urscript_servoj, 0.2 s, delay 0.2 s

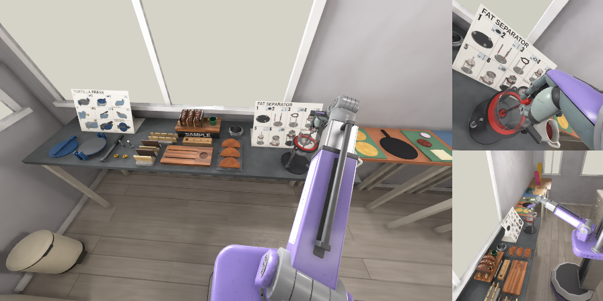R joints 22 108 90 8 -72 -13, 664 -205 277, -1 0 -100, 99 -15 -1, 8, tips 15 35 122, 24 56 121, 6 59 123, -8 30 66, -18 31 58. Torso joints 662. Base. Head 5 48. Camera 35 177 780, 67 6 -74, 9 -100 0
servoj([0.3851, 1.8864, 0.090, 0.1450, -1.2623, -0.2305])
rq_move(234)
set_thumb([0.015, 0.035, 0.122])
set_index([0.024, 0.056, 0.121])
set_middle([0.006, 0.059, 0.123])
set_ring([-0.008, 0.030, 0.066])
set_little([-0.018, 0.031, 0.058])
set_torso([0.662])
set_base([0.000, 0.000, 0.0000])
set_head([0.0867, 0.8382])

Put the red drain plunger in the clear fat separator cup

servoj([0.3844, 1.9112, 0.094, 0.1452, -1.2832, -0.2259])
rq_move(204)
set_thumb([0.015, 0.028, 0.122])
set_index([0.024, 0.064, 0.122])
set_middle([0.007, 0.066, 0.123])
set_ring([-0.008, 0.030, 0.069])
set_little([-0.017, 0.031, 0.061])
